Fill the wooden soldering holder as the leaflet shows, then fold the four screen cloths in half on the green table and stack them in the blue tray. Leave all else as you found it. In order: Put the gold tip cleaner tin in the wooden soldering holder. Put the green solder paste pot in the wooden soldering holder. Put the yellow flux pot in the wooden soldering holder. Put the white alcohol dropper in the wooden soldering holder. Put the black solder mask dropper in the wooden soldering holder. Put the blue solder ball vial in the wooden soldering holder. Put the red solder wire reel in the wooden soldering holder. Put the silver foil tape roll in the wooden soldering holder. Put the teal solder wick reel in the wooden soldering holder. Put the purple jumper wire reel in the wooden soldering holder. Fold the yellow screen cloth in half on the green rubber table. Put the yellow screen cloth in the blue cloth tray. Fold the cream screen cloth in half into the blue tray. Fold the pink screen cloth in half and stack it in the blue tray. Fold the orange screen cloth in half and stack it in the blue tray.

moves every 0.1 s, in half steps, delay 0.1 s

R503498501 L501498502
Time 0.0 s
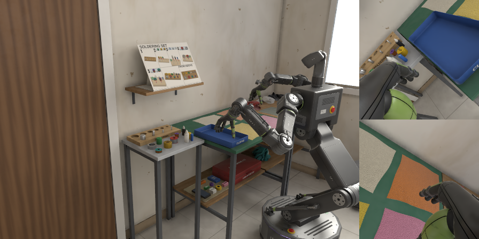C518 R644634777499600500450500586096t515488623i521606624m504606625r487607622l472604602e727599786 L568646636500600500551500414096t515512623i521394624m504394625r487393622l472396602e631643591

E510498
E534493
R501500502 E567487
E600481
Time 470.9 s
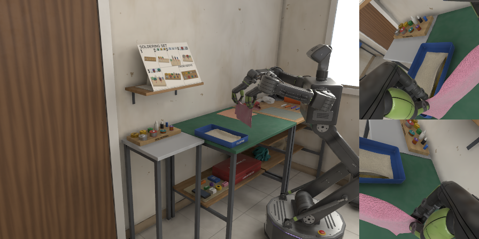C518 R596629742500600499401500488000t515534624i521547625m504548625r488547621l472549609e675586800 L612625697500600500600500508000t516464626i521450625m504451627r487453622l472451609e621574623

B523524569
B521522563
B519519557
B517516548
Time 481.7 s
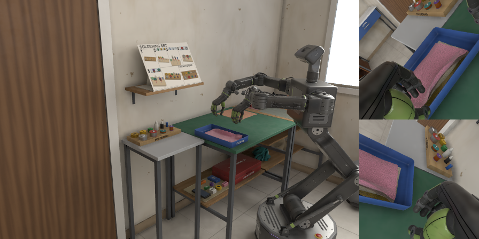C518 R573648751500600500406500466023t515528625i521565626m504566625r488566622l473567610e664596800 L599651711500600500595500531023t515472625i521434625m504435625r487434622l473432609e612598646

B499483427
B499482424
B498481422
B498480420
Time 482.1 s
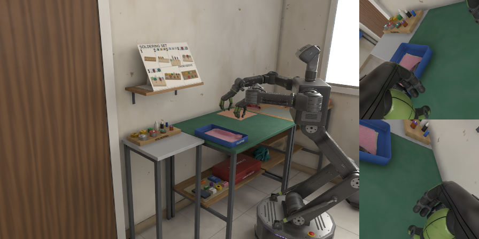C518 R595648784500600500401500488023t515528625i521565626m504566625r488566622l473567610e696596813 L611651740500600500600500510023t515472625i521434625m504435625r487434622l473432609e610598675

B498480419
B498481419
B498481420
B499482425
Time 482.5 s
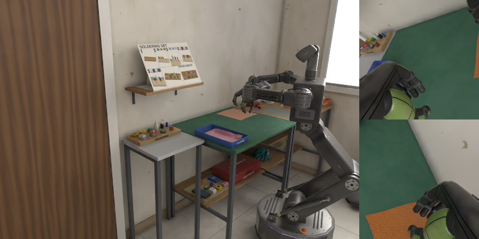C518 R628648815500600500401500513023t515528625i521565626m504566625r488566622l473567610e733596818 L633651768500600500599500485023t515472625i521434625m504435625r487434622l473432609e615598705

B499483430
B499484434
B499486441
B499488448
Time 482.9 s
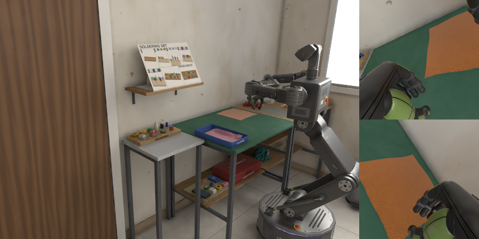C518 R661648834500600500406500533023t515528625i521565626m504566625r488566622l473567610e762596816 L656651788500600500594500465023t515472625i521434625m504435625r487434622l473432609e625598728

B499489455
B499491464
B500494474
B500496484
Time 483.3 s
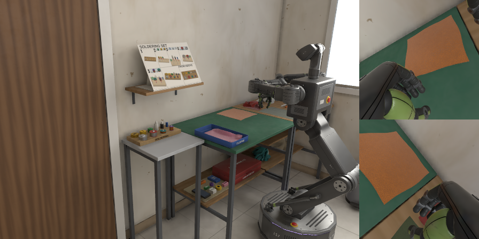C518 R683648842500600500411500545023t515528625i521565626m504566625r488566622l473567610e779596811 L672651796500600500588500453023t515472625i521434625m504435625r487434622l473432609e632598740

B500498493
hold
hold
R491500498t500490500i500510500m500510501r500510500l500511500 L486500502500504500500t500510500i500490500m500490500r500489500l500490500
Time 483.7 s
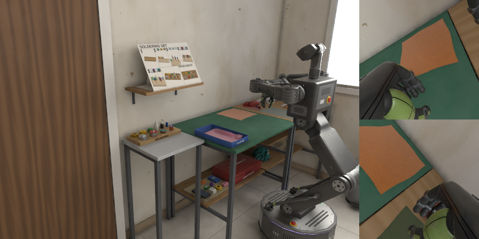C518 R686648843500600500411500546023t515528625i521565626m504566625r488566622l473567610e781596811 L674651798500600500587500452023t515472625i521434625m504435625r487434622l473432609e633598742

R480502502500502497500t500481500i500519500m500519501r500515500l500517500 L469502506498506499500t500518500i500481500m500482500r501485500l500484500
R469504504498504496500m500516500 L451504510498510496500t500516500
R461506504498504496500r500510500 L439506513497514495500m500491500r500490500
R458508505498502496500l500504499 L434506512497514495500l500497500
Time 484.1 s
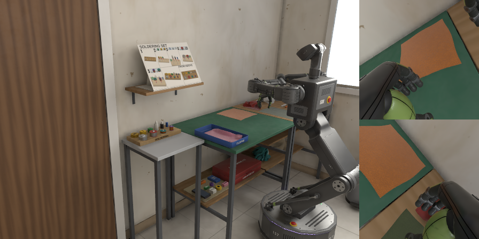C518 R681649844502600499412502548057t515511625i521583626m504583626r487580622l472584610e774596813 L667652800502600499584498446056t515489625i521417625m504418626r488420622l473417609e626598738

R458506505498502496500 L434506512497514495500l500497500
R459506503499504494500l500502500 L436506513498514496500
R461506504499504494500 L438506514498514496500
R459506506497504495500 L436508513495514496500e467496474
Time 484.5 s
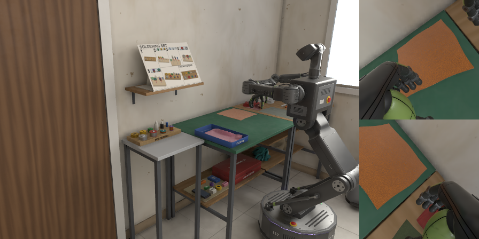C518 R672652846506600497414507550061t515509625i521584626m504584625r487584622l472587609e763596816 L653654803505600496578494438060t515491625i521416625m504416626r487415622l473414609e616599731

R459506506497504495500 L436508513495514496500
R458506505498504496500 L435506515498514496500
R458506505500504497500 L436506513498514496500
R458506505498504496500 L436506513495514496500
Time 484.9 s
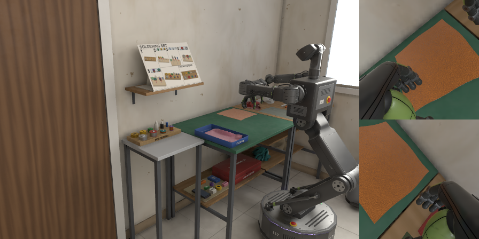C518 R662654848509599494416511553061t515509625i521584626m504584625r487585622l472587609e752597817 L637656807508599492570489429060t515491625i521416625m504416626r487415622l473414609e611600726

R459508506498504496500 L438506514495514496500
R459508506498504496500 L438506514495514496500
R459506506498504496500 L436506513497514498500
R458506505498502496500 L436506513497514498500
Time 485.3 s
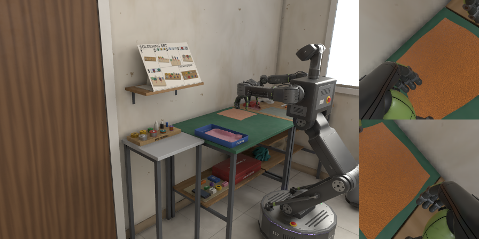C518 R654656849512599492417515554061t515509625i521584626m504584625r487585622l472587609e740598816 L625658810509599488562485423060t515491625i521416625m504416626r487415622l473414609e608601724

R458506505498502496500 L436506513497514498500
R458506505498504496500 L438506514495514496500
R462504506498504496500 L440506514495512496500
R469504504498502496500 L453504511497510498500
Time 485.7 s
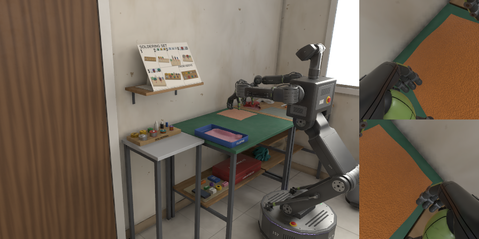C518 R645658851515598489419519556061t515509625i521584626m504584625r487585622l472587609e727599813 L611660813511598483554480418060t515491625i521416625m504416626r487415622l473414609e609603725

R479502501500502497500 L468502505498508499500
R490500500 L484498500
hold
L501498498
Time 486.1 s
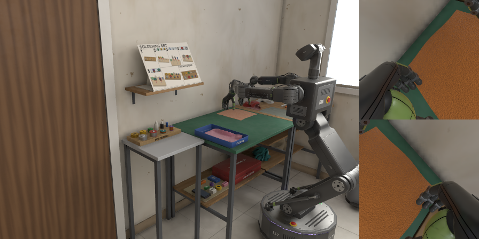C518 R641659851517598488420521557061t515509625i521584626m504584625r487585622l472587609e722600811 L605661815511598482549479416060t515491625i521416625m504416626r487415622l473414609e610603726

hold
hold
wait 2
R504496498 L504496498
hold
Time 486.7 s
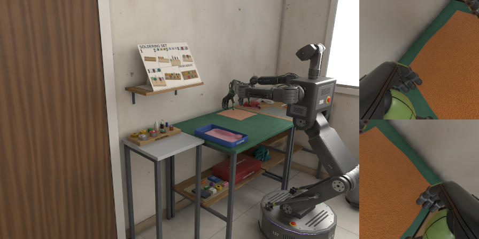C518 R641659851517598488420521557061t515509625i521584626m504584625r487585622l472587609e722600811 L605661815511598482550479416060t515491625i521416625m504416626r487415622l473414609e610604726

R504496498 L504496498
hold
hold
hold
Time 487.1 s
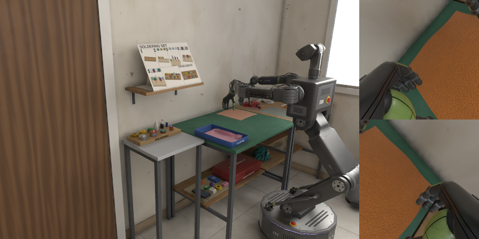C518 R642658852517598488420521557061t515509625i521584626m504584625r487585622l472587609e722600811 L605661815511598482550479416060t515491625i521416625m504416626r487415622l473414609e610603726

R500504497 L501504498
R498512496500502500500 L500512500
R495522496 L499522502e511508509
R494526498500502500500 L500526503502500501500e509506507
R494526498 L500526503e511514509
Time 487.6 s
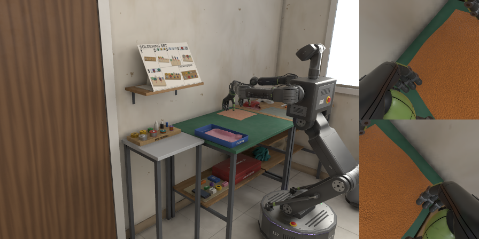C518 R641663852517598488421521558061t515509625i521584626m504584625r487585622l472587609e721602811 L605665816510598482550479416060t515491625i521416625m504416626r487415622l473414609e612605727

R497524498500502500500 L499524502e513516510
R498516499 L499518502
R500516497 L498516499
R500510497 L500512497
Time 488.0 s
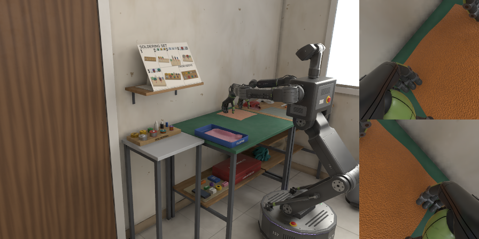C518 R640667852517598487422521558061t515509625i521584626m504584625r487585622l472587609e719605809 L605669817510598482550480416060t515491625i521416625m504416626r487415622l473414609e613607728

R500506497 L500508497
R500502497
hold
hold
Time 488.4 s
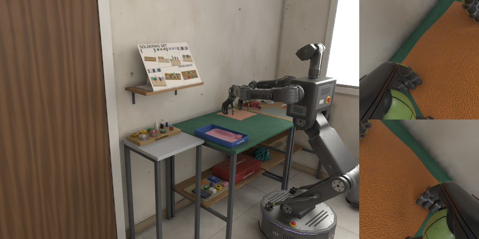C518 R640669852517598487422521558061t515509625i521584626m504584625r487585622l472587609e718605809 L605671817510598483550480416060t515491625i521416625m504416626r487415622l473414609e614608728

hold
R501498498 L500500497
R502504497 L500504497
R502506497 L502506497
R502504497 L502504497
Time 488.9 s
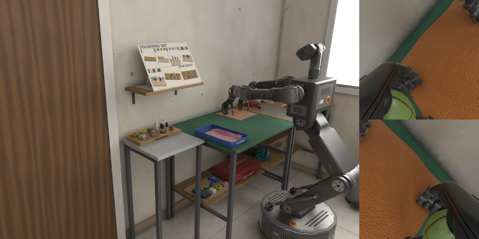C518 R640670852517598487422521558060t515509625i521584626m504584625r487585622l472587609e718606809 L605672817510598483550480416060t515491625i521416625m504416626r487415622l473414609e614609728

R502504497 L502504497
hold
L501502496
R502502497 L501504496
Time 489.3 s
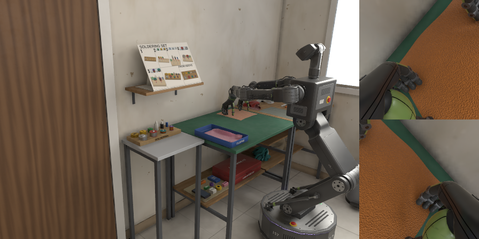C518 R640670852516598488421520558060t515509625i521584626m504584625r487585622l472587609e718606809 L605673817510598483550480416060t515491625i521416625m504416625r487415622l473414609e614609728

hold
Ri500501500
Lm501499500
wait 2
R504502495 L504502495
R505502494i500502500 L505502494
R509502492 L507502491
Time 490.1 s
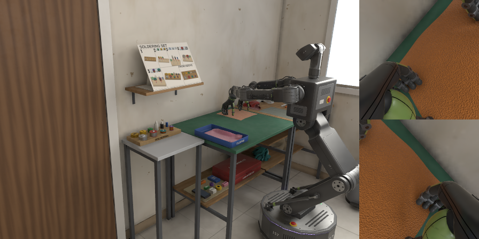C518 R640670852516598488421520559061t515509625i521584625m504584625r487585622l472587609e719606809 L605673817510598483550481416060t515491625i521415625m504415625r487415622l473414609e613609728

R512502489 L509502489
R511502486 L510502487i500502501
R511500486i501497500 L511502486i500504501
R511500486i501495500 L512502484m499501500
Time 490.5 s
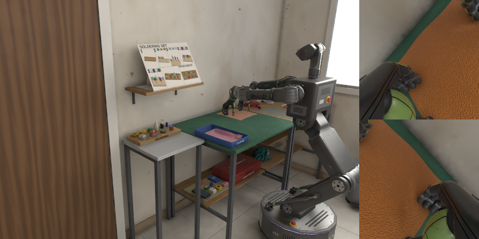C518 R641670850516598488422520559063t515509625i521589625m504584625r487585622l472587609e722605811 L606673816510598484550481416063t515491625i520411626m505415625r487415622l473414609e611609726

R513500487i501494500 L512500484i501507500
R512500489i500494500 L511500486i501507500
R507500491 L509500489i501507500
R505498494i500496500
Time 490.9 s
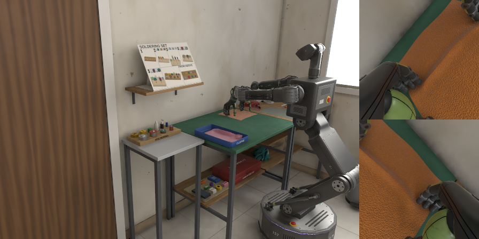C518 R643670849516598488421520558061t515509625i521585625m504585625r487585622l472587609e725605812 L608673814510598483550480416060t515491625i521416626m504416625r487415622l473414609e610609724

R504498495i500497500
Li500503499
Ri500501500m500499500
Ri500502500 Li500502500m501500500
Ri500502500 Li499500500
Rm500498500
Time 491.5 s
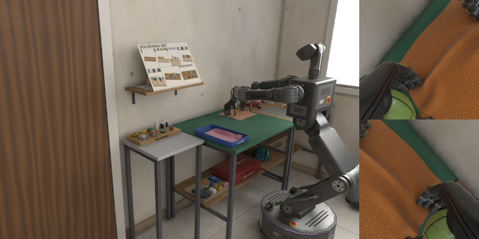C518 R643670848517598488422521558060t515509625i521583625m504585625r487585622l472587609e725605812 L609673813510598483550480416059t515491625i521418625m504416625r487415622l473414609e610609724

Li499499500
Li500499500
R500500497503500502500t500510500i500495500m500489500r500490500l500490500 L500500497502500501500t500490500i500505500m500511500r500510500l500511500
R500502497507500508500t500511500 L500502497506500505500t500489500r500511500
R500504497508500512500t500504500i500495500m500495500r500495499l500497499 L500504500512500507500t500496500i500505500m499505500r500505500l500504500
R500504497508502512500t500503500i500495500m500498500r500498499l500498500 L500504500514500508500t500497500i500505500m500503500r500503500l500501500
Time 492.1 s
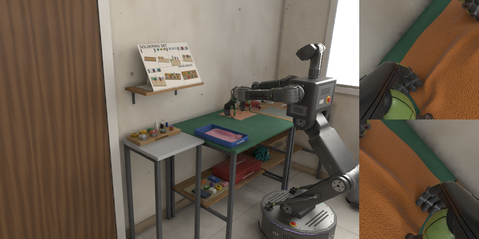C518 R643671848512599492421514559045t515517625i521579625m504575625r487576622l472578609e728605813 L608674814507599487550486415043t515482625i521422625m504425625r487424622l473423609e608610723

R498502499508502512500t500502500i500495500r500499500 L500502500512500507500t500501499i500500501m499500500r500504500l500503500
R498502499508500512500t501500500i499500500m500500501r500496500l500495500 L500502500512498507500t500493499i500502500m500502500r500505500l500505500
R498502499508500512500t501505499i500497500m500498500r500495500l500495500 L499502502515498507500t501486497i500506499m500504499r500504500l500505500
R498502499510502513500t501512498i500494499m500496499r500495500l500496500 L499502502515500507500t501482497i500508499m500506499r500503500
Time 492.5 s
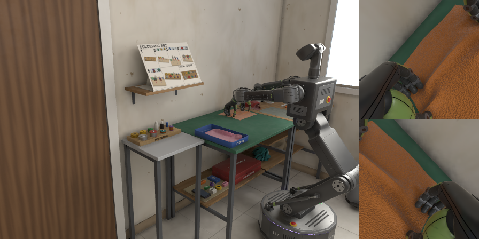C518 R642672849503600498420503560041t515519624i521576625m504573625r487572621l472574609e733606814 L608674814501600497552497415034t515476624i521427625m504428625r487429622l472427609e606611720

R498502499507502511500t501516497i500492499m500495499l500497500 L500504500511500506500t501489498m500505499r500503500l500503500
R501500498503500505500t500510498r500497500l500497500 Lt500497500i500503500m500504500r500504500l500504500
Rt500503500m500497500r500496500l500496500 L500500497t500502501r500505500l500505500
R500500500t499498501r500496500l500496500 Lt500503501
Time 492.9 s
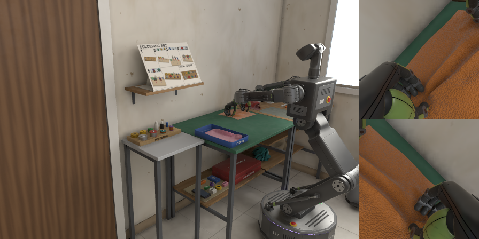C518 R642672849498600501421497561021t516532622i521569624m504569624r487568621l472570609e735607815 L608675815499600502552502414018t516466622i521433625m504433624r488433622l472431609e605612718

R498500499t499496501r500497500 Lt500504501i500499500r500503500l500503500
Ri500500501m500499501r500498500l500498500 L500502497t500505502m500501501
Rt499496501i500501501l500498500 Lt499505502
Rr500499500 Lt499505502r500501500
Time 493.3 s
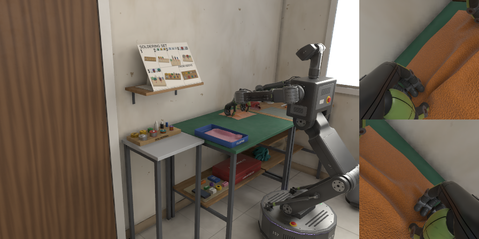C518 R642672849498600501421497561022t516531623i521569625m504567625r488564621l472567609e735607814 L608675815499600502552502415019t516467623i521432625m504434625r488437622l472435609e605612718

R502502497m500499500r500498500l500498500 Lm500501500r500502500l500501500
Ll500502500
Rt500497501
Rt500500501i500498500m500498500 Lt500501500i500502500m500501499
R505502494t500506499i500495499m500497499 L500504497t500495499i500505500m500503499
